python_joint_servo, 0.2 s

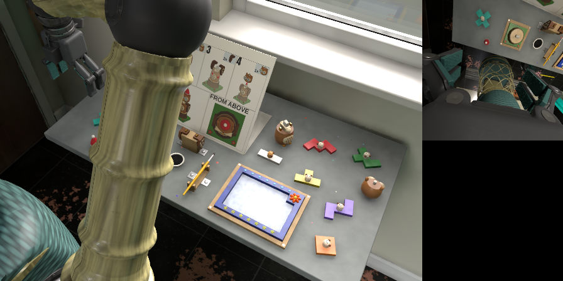R joints 152 3 61 107 -29 -64 71, 502 195 1059, 0 0 -100, 0 -100 0, 112. Torso joints 471. Base. Camera 33 -471 1709, 56 33 -76, 51 -86 0
arm.servo_j([2.661, 0.060, 1.063, 1.872, -0.505, -1.121, 1.238])
arm.gripper.move(0.112)
torso.move(0.471)
base.move(0.000, 0.000, 0.000)

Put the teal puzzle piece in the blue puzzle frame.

arm.servo_j([2.622, 0.044, 1.078, 1.843, -0.548, -1.133, 1.132])
arm.gripper.move(0.072)
